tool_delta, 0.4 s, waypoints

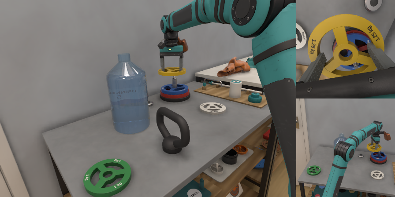R 110 211 967, 0 100 0, -89 0 45, 88. Base. Camera 394, -3 35 94, 100 7 0

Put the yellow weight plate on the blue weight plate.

R425514511500499507513 B500500500
